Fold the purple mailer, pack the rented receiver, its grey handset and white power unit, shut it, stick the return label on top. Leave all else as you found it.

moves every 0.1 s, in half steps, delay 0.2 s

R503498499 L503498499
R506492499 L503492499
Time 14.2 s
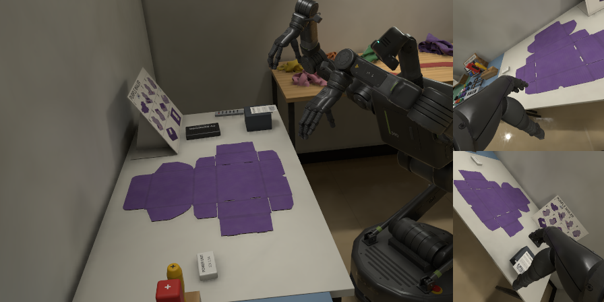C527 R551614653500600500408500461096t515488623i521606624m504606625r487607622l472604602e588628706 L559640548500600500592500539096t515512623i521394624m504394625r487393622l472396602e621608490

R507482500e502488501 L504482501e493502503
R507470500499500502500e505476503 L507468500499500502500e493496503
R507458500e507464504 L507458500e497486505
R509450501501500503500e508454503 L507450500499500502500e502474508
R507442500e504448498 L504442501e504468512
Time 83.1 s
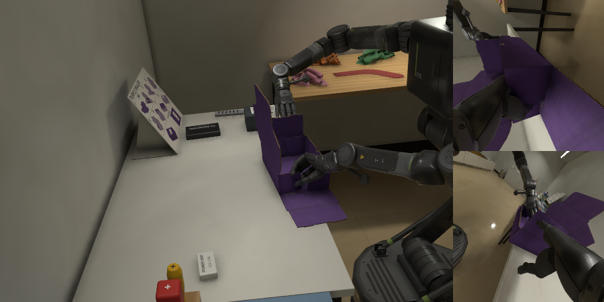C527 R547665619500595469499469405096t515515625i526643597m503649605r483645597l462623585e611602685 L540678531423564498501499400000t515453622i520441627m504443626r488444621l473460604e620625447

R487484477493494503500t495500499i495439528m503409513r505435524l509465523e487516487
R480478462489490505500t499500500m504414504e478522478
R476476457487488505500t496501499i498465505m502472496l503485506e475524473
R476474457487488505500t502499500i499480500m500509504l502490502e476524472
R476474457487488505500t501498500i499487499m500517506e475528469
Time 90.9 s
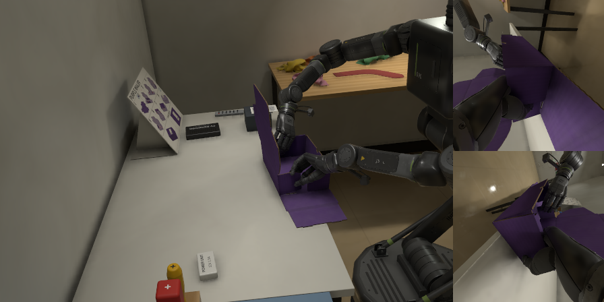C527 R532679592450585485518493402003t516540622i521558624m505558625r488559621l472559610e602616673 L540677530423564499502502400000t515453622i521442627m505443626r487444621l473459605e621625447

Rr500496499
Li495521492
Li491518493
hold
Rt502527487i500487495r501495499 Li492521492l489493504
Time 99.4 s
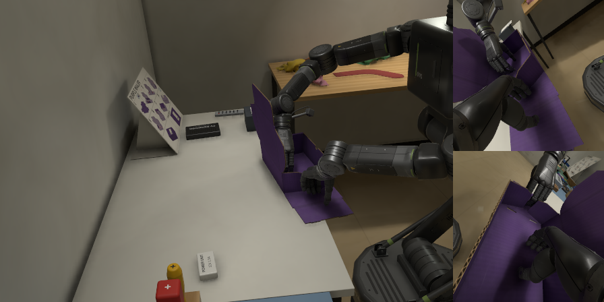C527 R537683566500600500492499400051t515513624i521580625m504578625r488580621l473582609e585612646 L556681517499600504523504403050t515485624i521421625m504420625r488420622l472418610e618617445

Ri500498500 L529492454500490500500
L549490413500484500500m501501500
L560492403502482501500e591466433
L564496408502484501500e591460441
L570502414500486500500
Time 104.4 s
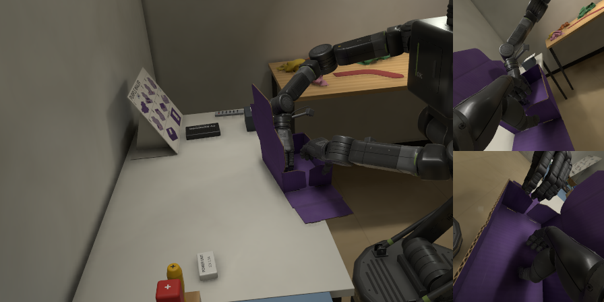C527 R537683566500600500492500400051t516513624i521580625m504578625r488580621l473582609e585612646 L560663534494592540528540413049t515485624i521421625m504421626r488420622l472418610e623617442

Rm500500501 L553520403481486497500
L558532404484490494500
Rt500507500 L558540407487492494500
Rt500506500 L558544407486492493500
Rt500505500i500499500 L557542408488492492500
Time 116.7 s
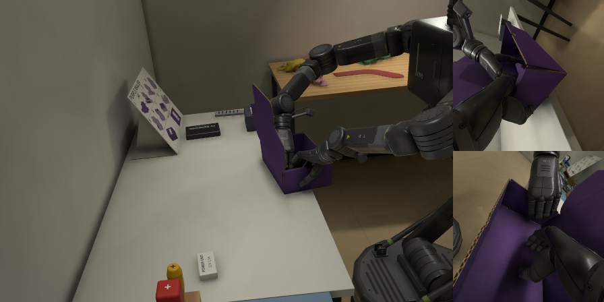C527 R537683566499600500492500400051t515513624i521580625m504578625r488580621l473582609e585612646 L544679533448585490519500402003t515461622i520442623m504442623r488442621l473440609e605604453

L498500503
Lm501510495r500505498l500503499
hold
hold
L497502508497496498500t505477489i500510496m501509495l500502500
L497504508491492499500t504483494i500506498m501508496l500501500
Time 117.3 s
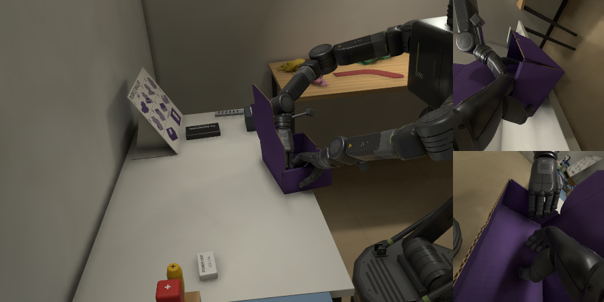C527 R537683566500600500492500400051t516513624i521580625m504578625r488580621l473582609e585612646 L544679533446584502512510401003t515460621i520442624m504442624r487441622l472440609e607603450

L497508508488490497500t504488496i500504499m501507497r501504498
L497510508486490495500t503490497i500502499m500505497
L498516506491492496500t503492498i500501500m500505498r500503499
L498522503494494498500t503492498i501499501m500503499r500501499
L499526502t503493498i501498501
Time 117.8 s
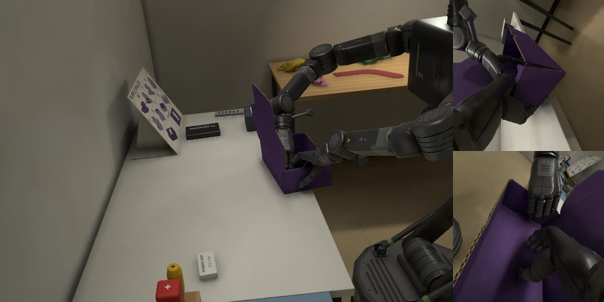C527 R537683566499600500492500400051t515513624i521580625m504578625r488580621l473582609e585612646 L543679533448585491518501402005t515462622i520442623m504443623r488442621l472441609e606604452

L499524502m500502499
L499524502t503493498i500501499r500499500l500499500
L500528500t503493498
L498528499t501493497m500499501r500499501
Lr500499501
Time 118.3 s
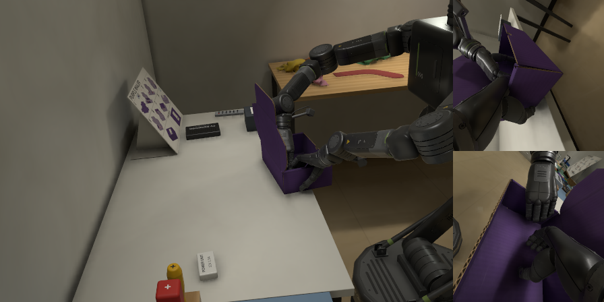C527 R537683566499600500492500400051t515513624i521580625m504578625r488580621l473582609e585612646 L543682534448585489520500402007t515464623i521441624m504443623r488442620l473441609e605607453

Li500499500l500501500
Lt501492498
Lr500501500
Li500499501
hold
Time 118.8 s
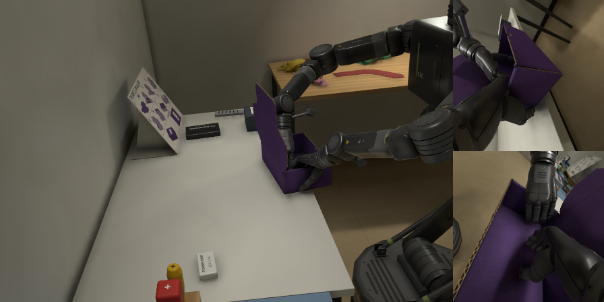C527 R537683566499600500492500400051t515513624i521580625m504578625r488580621l473582609e585612646 L544682534449585490520500402008t514465623i521442623m504442624r488441621l473441609e605607454

R504502505 L499520497t503484494i500503499m500502499r500502499
R504458505 L498514496t505472488i500509497m500505498r500503499
R501414506 L498508496t505468484i500512495m500506497r500504499
R498384506497502501500t500497500i500501500m500501500e497434527 L499502497t505469484i500512495m500507497l500502500
R508390517498508499500 L500496500t505469484i499513495m500508497
R513422523500512500500l499500500 L500494500r501505498
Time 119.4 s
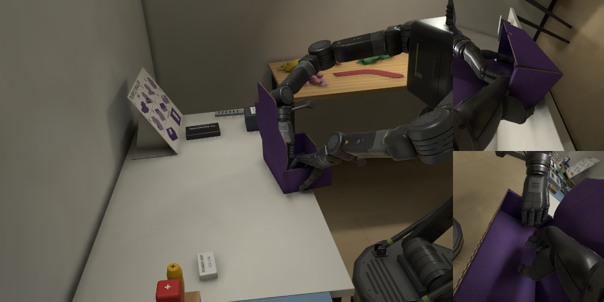C527 R538670567500600500492500400045t515518624i521578625m504578625r488580621l473582609e585605650 L543682534449586489520499402004t514462622i521443623m504442624r487442621l473441609e605607453

R512462518 L498494499
R507490507 Li500514494
hold
R503498499 L503498499500500500500
R510490514500506500500 L493496500500502500500
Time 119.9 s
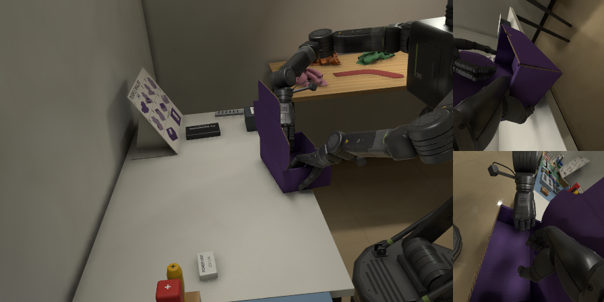C527 R539660570500600500487500401049t515515624i521579625m504579625r488580621l472582609e586598655 L543682533449585489520499402003t515461623i520443624m504443624r488443621l473443609e605607453

R521480533499516502500 L481492499502504501500
R527474550499524502500 L472490498503506502500
R529472553497526501500 L471490500503506502500
R532472563497530501500 L460494499502508501500
R538476572500536500500e556468574 L445498499500510500500
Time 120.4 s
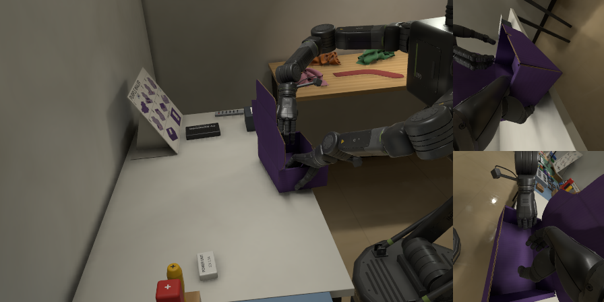C527 R543656578499600499474499404049t515515624i521579625m504579625r488580621l472582609e591594665 L538681533448585491517500401003t515461623i521443624m504443624r488443621l473443609e603603455

R541478576500538500500e562468573 L435498500500510500500
R538480569497534501500e560476562 L435496500502508501500
R537482566497532501500 L437494496502508501500e446412608
R536480565497532501500 L437490494501508503500e465452585
R537480566500534500500 L445498496500510500500t504472486i500513494r500503499e478500555
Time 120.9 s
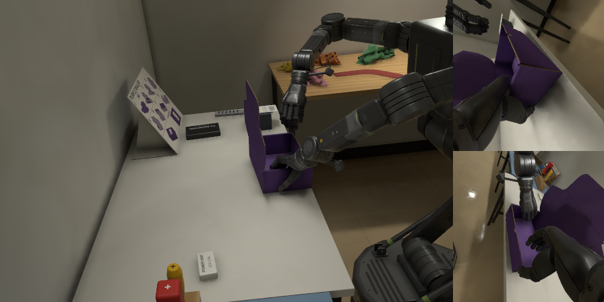C527 R551651593498600498449497414049t515515624i521579625m504579625r488580621l472582609e603588679 L525681533447585495509500400003t515461623i521443624m504443624r488443621l473443609e593589468

R540480570500536500500 L460500495t504470485i500514494e488514528
R542478574500538500500 L482500495501504498500e495512511
R543476580499540502500 Lm501508496e499506502
R545476581499542502500 Li498514494
R535480560500530500500
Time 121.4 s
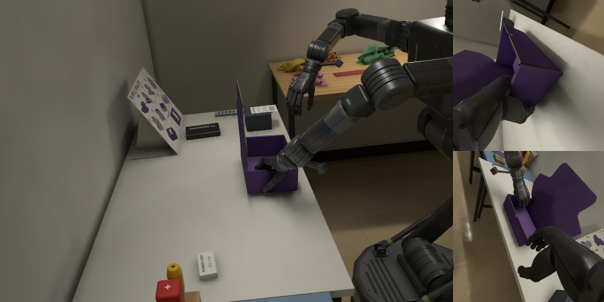C527 R560647611496600497426495433049t515515624i521579625m504579625r488580621l472582609e621587692 L515680532447585498504500400003t515462623i522443623m504443624r488443621l473442609e587584481

R517492528501514498500
hold
R498500496500500500500
L501498498
R504498498
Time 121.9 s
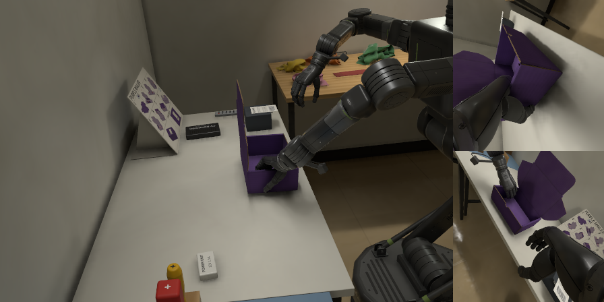C527 R565644621495600498416495447049t515515624i521579625m504579625r488580621l472582609e635589698 L515680533447585498504500400003t515461623i520443624m504443624r488443621l473443609e587584482

hold
hold
R504496498 L504496498
R506496499 L505494496
hold
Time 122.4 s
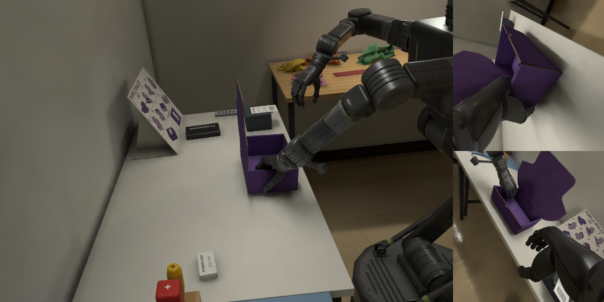C527 R565644621495600497416495447049t515515624i521579625m504579625r488580621l472582609e635589698 L515680533447585498504500400003t515461623i520443624m504443624r488443621l473443609e587584481

hold
hold
L503500499
L503506499t503471485
L501514498
hold
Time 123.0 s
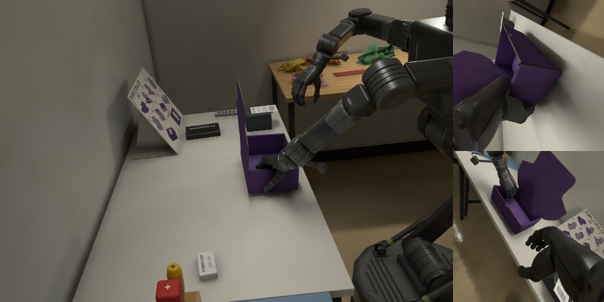C527 R566644621495600497416495447049t515515624i521579625m504579625r488580621l472582609e636589698 L515680533447585498504500400003t515461623i520443624m504443624r488443621l473443609e587584481

hold
hold
Lt501484494i500508497m500504498r500502499
Lt501500500i500501500m500501500r500501500
Lt500501500i500499500m500499500r500499500l500499500
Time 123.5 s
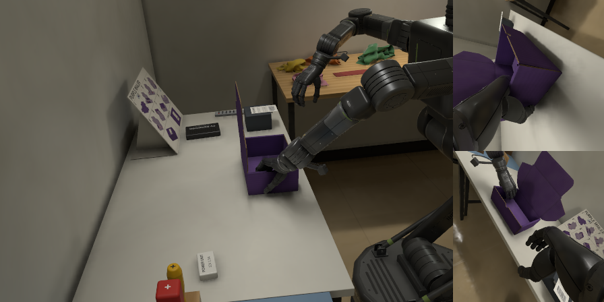C527 R566644621495600497416495447049t515515624i521579625m504579625r488580621l472582609e635589698 L515682533448585498504500400003t514461623i520443624m504443624r488443621l473443609e587585482

L502502497t500501500i500498500m500498500r500498500l500498500
Lt500501499i500497500m500497500r500497500l500497500
Lt499501499i500497500m500497500r500497500l500496500
Lt499511500i500490501m500491501r500490500l501491500
Lt500518501i500484501m500486501r500490500l500485500
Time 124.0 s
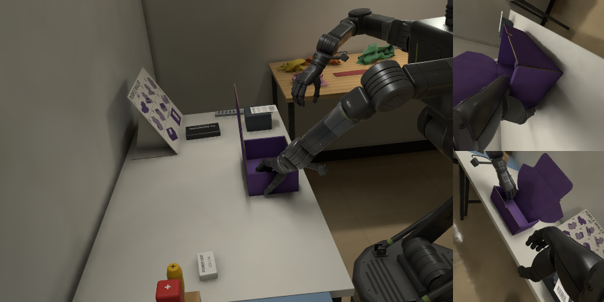C527 R566644621495600497416495447049t515515624i521579625m504579625r488580621l472582609e635589698 L515682533448585498504500400009t515465623i520441624m504441624r487441621l473441609e587585482

Lt500519501i501481501m500485500r500486500l500486501
Li501488501m500488500r500488500l500487500
Li501496500r500490500l500491500
Lr500495500
Li500501500
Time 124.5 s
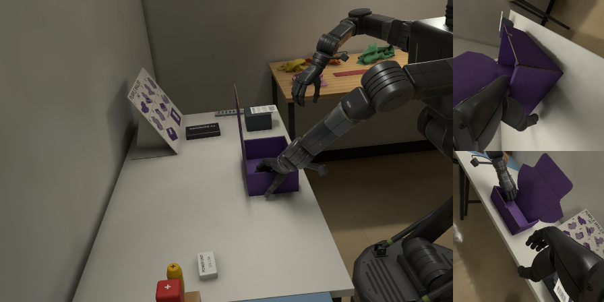C527 R566644621495600497416495447049t515515624i521579625m504579625r488580621l472582609e635589698 L515682533447585498504500400046t514484624i521421625m504424625r487425621l473423610e587586481

hold
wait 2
Le505512486
hold
L502500497e507518478
Le507520478
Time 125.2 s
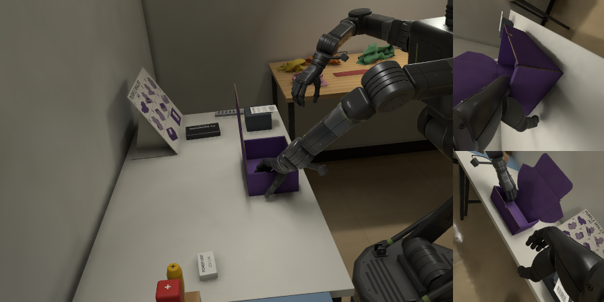C527 R566644621495600497416495447049t515515624i521579625m504579625r488580621l472582609e635589698 L515682533447585498504500400050t514486624i521421625m504421625r487420621l473418610e587586481

Le508522477
Le509518480
Le507518483
Le506520484
Le506522484
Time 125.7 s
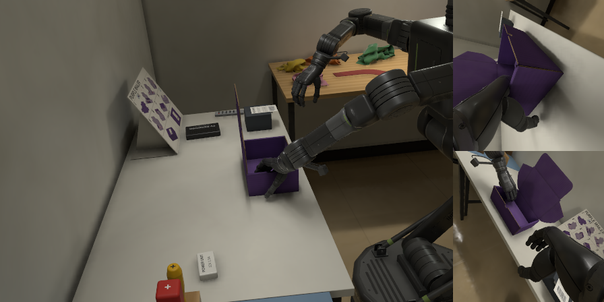C527 R566644621495600497416495447049t515515624i521579625m504579625r488580621l472582609e635589698 L515682533447585498504500400050t514486624i521421625m504421625r487420621l473418610e589590476

Le508520484
Le508520484
Le507520486
Le507522486
Le507524486
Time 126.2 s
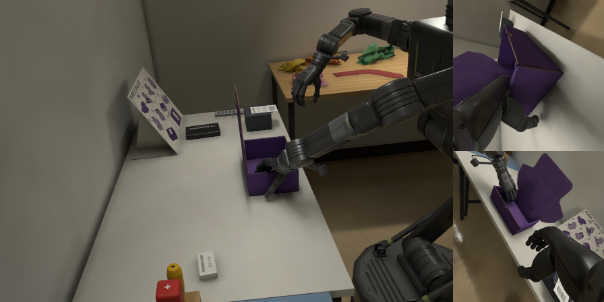C527 R566644621495600497416494447049t515515624i521579625m504579625r488580621l472582609e635589698 L515682533447585498504500400050t514486624i521421625m504421625r487420621l473418610e590594473

Le510524485
Le510526485
Le514528483
Le513534485
Le516536484
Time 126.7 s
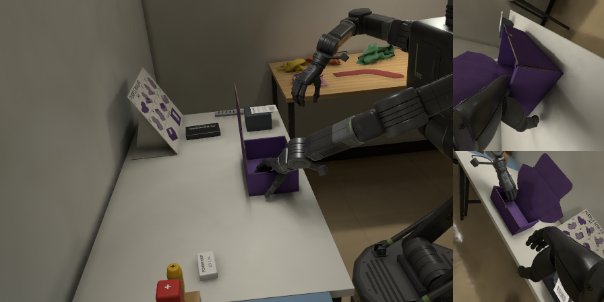C527 R566644621495600497416494447049t515515624i521579625m504579625r488580621l472582609e635589698 L515682533447585498504500400050t514486624i521421625m504421625r487420621l473418610e592599470

Le514540486
Le516542487
Le518548488
L502500497e521552490
L504500498e522554493
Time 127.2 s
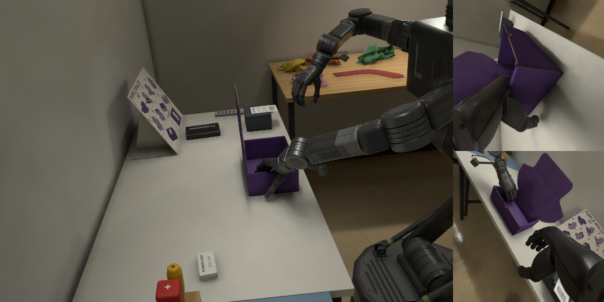C527 R566644621495600497416495447049t515515624i521579625m504579625r488580621l472582609e635589698 L515682533447585498504500400050t514486624i521421625m504421625r487420621l473418610e595607467

L511472498e521530483
L523432498e518490469
L530402498502498501500
L534400499502494497500
L533422498506488492500
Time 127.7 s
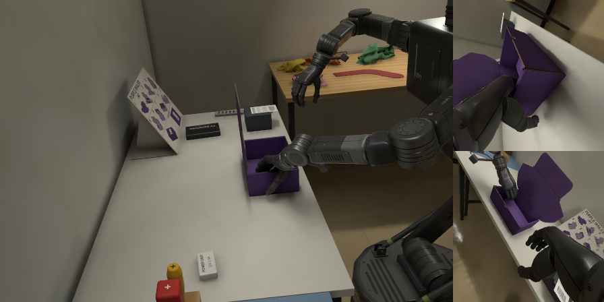C527 R566644621495600497416495447049t515515624i521579625m504579625r488580621l472582609e635589698 L517677532447585498504500400050t514486624i521421625m504421625r487420621l473418610e600615463

L531438494509482487500
L530454491513478485500
L529462488515474481500
L529468488516472480500
L531468487515472478500
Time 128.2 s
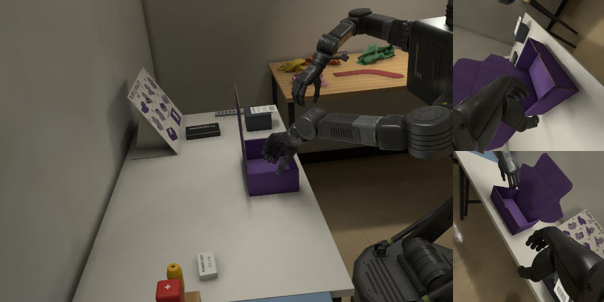C527 R566644621495600497416495447049t515515624i521579625m504579625r488580621l472582609e635589698 L525659532454589497515505401050t514486624i521421625m504421625r487420621l473418610e603605455

L533470486515472478500
L534472482513470480500
L536474479515470481500
L542474477513470480500e531506472
L539480485510478485500e531554482
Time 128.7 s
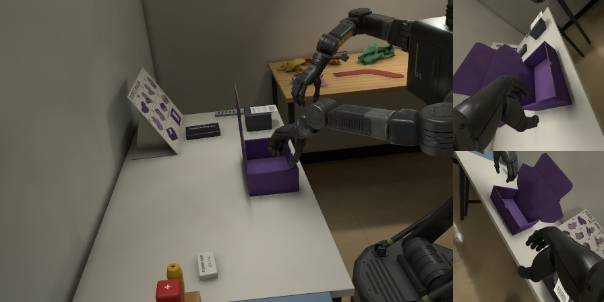C527 R566644621495600497416495447049t515515624i521579625m504579625r488580621l472582609e635589698 L534651528471596500542512410050t514486624i521421625m504421625r487420621l473418610e609601448

L531486487506484492500e532604500
L522494481503488495500e530616513
L520494477502488494500e528602519
L519494479502490494500e523584523
L520492485502490497500e519574525
